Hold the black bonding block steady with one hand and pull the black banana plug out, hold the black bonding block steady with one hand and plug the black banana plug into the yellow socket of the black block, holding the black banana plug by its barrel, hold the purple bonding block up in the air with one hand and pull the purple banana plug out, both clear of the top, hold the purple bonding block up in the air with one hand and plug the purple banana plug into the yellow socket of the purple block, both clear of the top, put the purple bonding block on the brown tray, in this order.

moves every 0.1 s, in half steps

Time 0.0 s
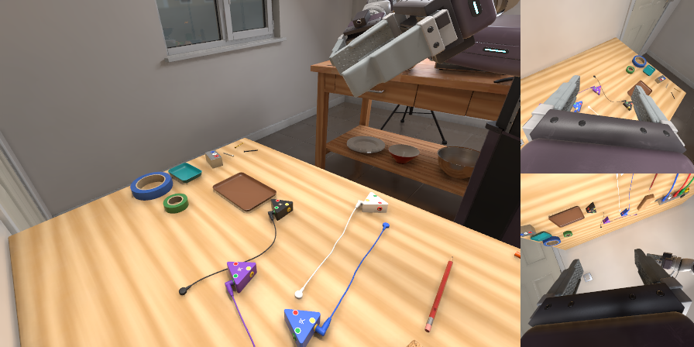C531 R555531432449549430571479433094e587434473 L523519333416553508510500600094e608432346

R502498500 L502498500
R502502500 L502502500
R502512500e500514500 L502512500e500514500
R502526500e502528500 L502526500e502530500
R502540500e500542500 L502540500e500542500
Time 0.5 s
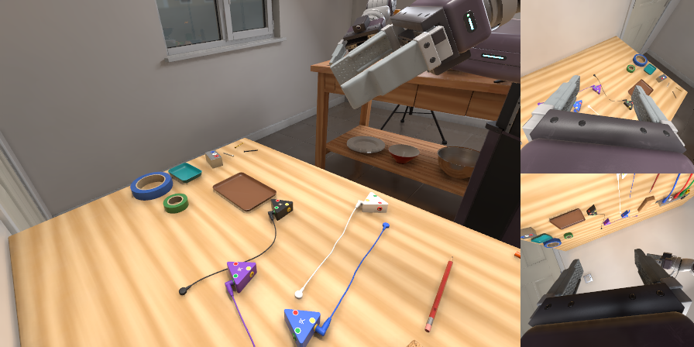C531 R555535432449549430571479433094e587437473 L523523333416553508510500600094e608435346

R502550500e493552503 L502550500e496548497
R500552500e493554503 L502552500e494550497
R500550500e498550502 L502550500e498548498
R502546500e500548500 L502546500e500548500
R504546501e500548500 L502546500e500548500
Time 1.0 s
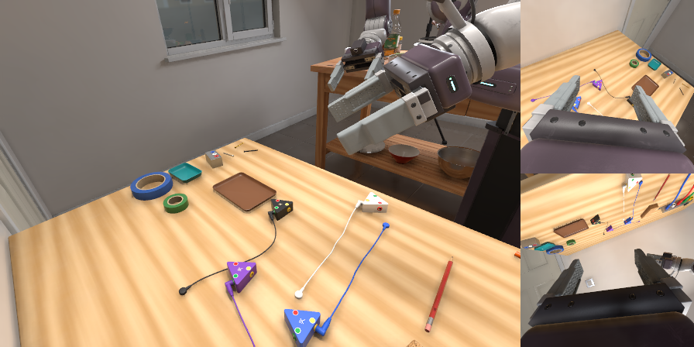C531 R555549432449549429572479433094e586451473 L523537333416553508510499600094e607448346

R504542501e502544500 L502542500e502546500
R502542500e502544498 L502540500e502544500
R502544500e500544500 L502542500e500544500
R502544500e500544500 L502542500e500544500
R502540500e502542498 L502540500e500544500
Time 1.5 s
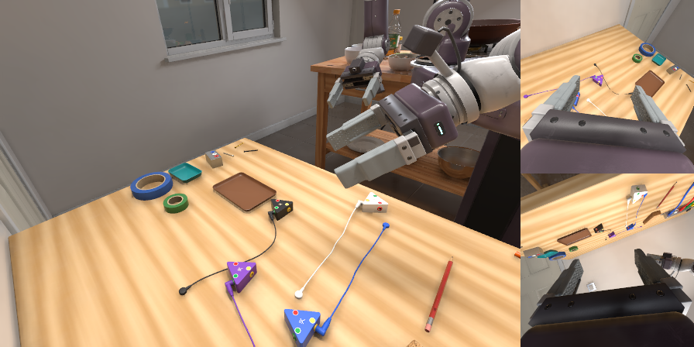C531 R555561432449549430571479433094e586463473 L523549333416553508510500600094e607460346

R502534500e507534497 L502534500e504538503
R502522500e509524495 L502522500e506528503
L502508500
hold
hold
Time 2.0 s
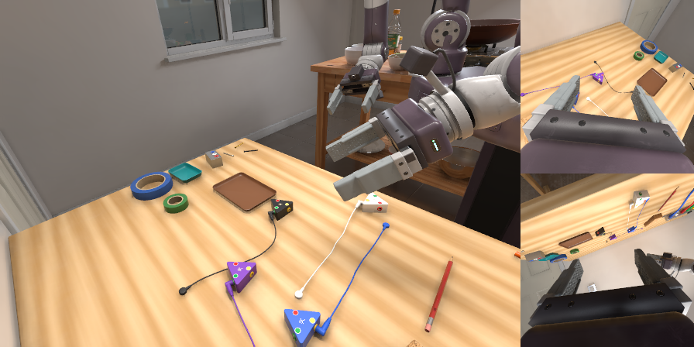C531 R555565432449549430571479433094e588467472 L523553333416553508510500600094e608465346

hold
hold
hold
Re507502497
Re520502491 Le500502500
R500500498500500500480 L502500500502500500460
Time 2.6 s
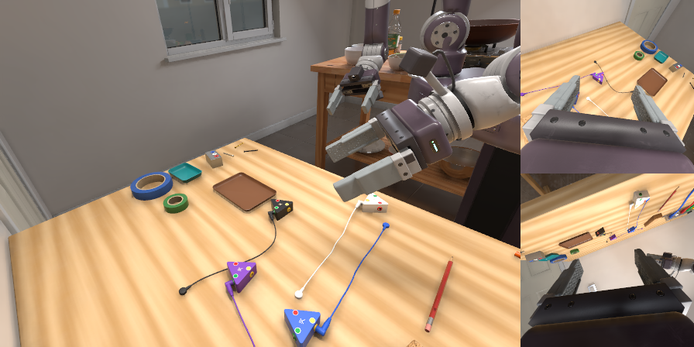C531 R555565432449549430571479433094e589468472 L523553333416553508510499600093e608465346

R494502489504498501500 L500504502514496502460
R485508480508494499500 L496510501528492502460
R474512470514492498500 L490516501540490500482
R469516463517494496500 L488520502549490499500
R468516459516496498500 L489522504555488500500
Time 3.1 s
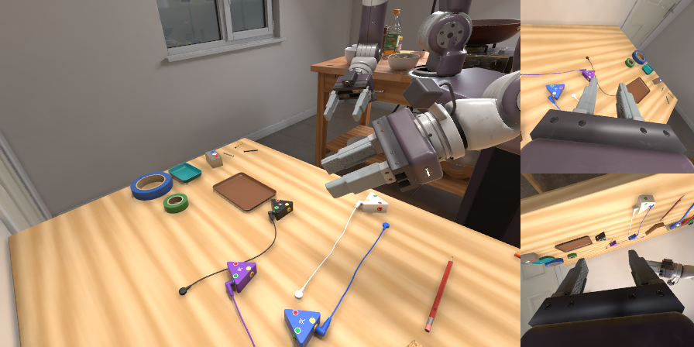C531 R549568425453557433574484435074e588467464 L521557333415549518502468595036e603469342

R468514459516500498500 L490522502555488498500
R465514460514504498500 L491520505555490496500
R465514462513506496500 L491520505555492494500
R465514462511508496500 L491520505556492492500
R465514460509510495500 L489522504554492488500
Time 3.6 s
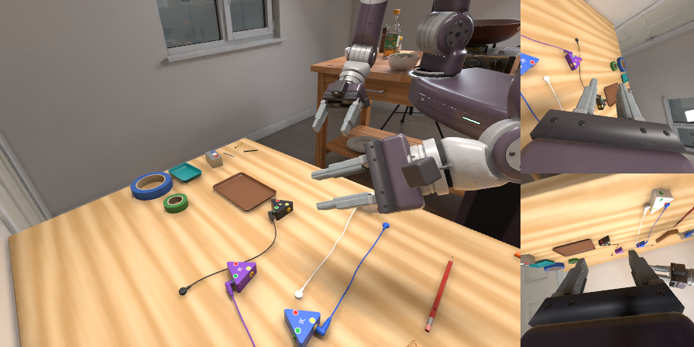C531 R539572413452566441571489430074e585467452 L518563334415541533490426566036e595477333

R465512460507512495500 L491522505555494486500
R465512462507514495500 L491520507553496486500
R465514462505516495500 L493516505551494483500
R465514462501518492500 L497512504548490477500
R465514462499520492500 L499506504546486475500
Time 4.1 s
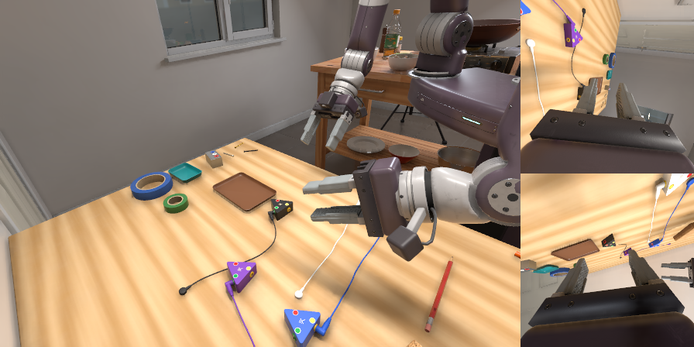C531 R529576402449571451560487421074e583470441 L515568335419537545472407525036e589484326

R465514462499522492500 L501502504545484472500
R465514460497524491500 L504500503543482470500
R465514460496524489500 L504498501543482468500
R465516462496526489500 L502498502545482470500
R465516464496526487500 L502500502543482470500
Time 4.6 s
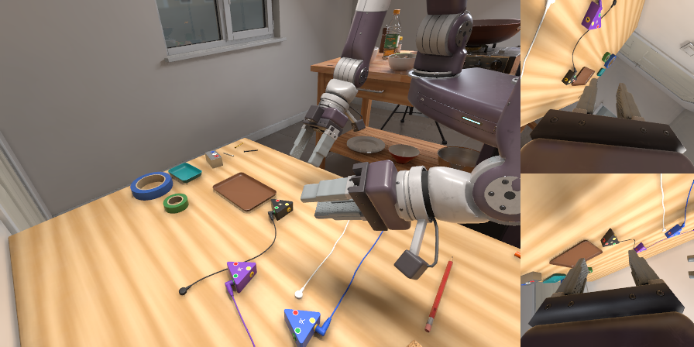C531 R519580391447574460539480410074e579476432 L516569335421539547447417481036e588483326

R470516467496524483500 L502500502543484470500
R476514472499522482500 L503498505543484470500
R479514477503522480500 L503498505545482470500
R483512477505520479500 L503498505543482470500
R487512480505516479500 L504500503541484472500
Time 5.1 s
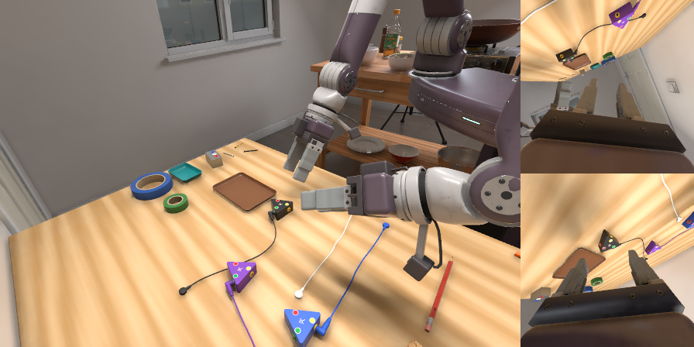C531 R513585384455584471517476404074e575480425 L516569336425542551434449444036e587483325

R486510484507516481500 L502498502539486471500
R486510486509518483500 L502498502541484472500
R486512486511522483500 L503498505543484472500
R486512484511522481500e476526470 L501496504543482472500e496506497
R486512486511520481500 L501498504543482470500
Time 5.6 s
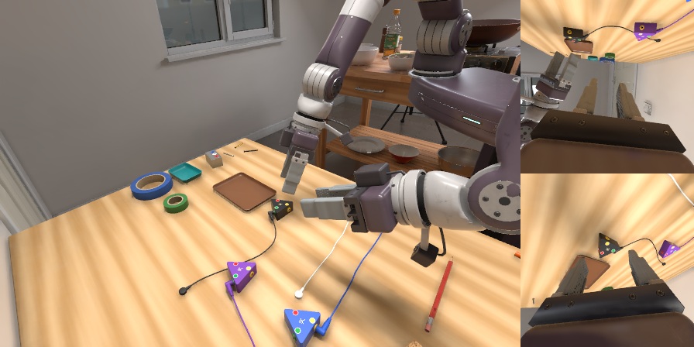C531 R509588379467593485496483402074e571487418 L516569336427541555437492422036e586484323

R488514486511520483500 L501500504545484470500
R490514488513520484500 L499504504545486470500
R490514488513520484500 L497510506545492468500
R492516489512520486500 L495518509545496468500
R493518491512518490500 L493520509539500471500
